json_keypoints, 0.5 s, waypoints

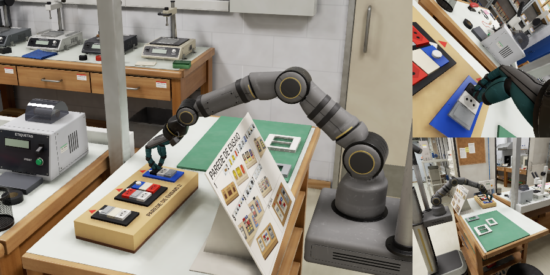R 662 -3 81, 1 -1 -100, 100 -8 1, 2, tips 13 33 104, 18 47 105, 3 47 104. Base. Camera 12 1375 793, 31 -87 -38, -94 -33 0
{"arm": {"points": [661.1, -2.2, 201.1, 651.3, -2.1, 81.0, 672.8, -3.8, 81.2], "thumb": [12.8, 32.5, 103.6], "index": [17.7, 46.7, 104.7], "middle": [3.4, 46.8, 104.5]}, "base": [0.0, 0.0, 0.000]}

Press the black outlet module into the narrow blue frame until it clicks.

{"arm": {"points": [657.0, -11.1, 215.0, 641.2, -11.5, 94.9, 674.1, -14.1, 95.1], "thumb": [12.8, 22.6, 103.8], "index": [17.3, 56.1, 104.8], "middle": [3.3, 56.6, 104.6]}, "base": [-0.5, 0.1, -0.001]}
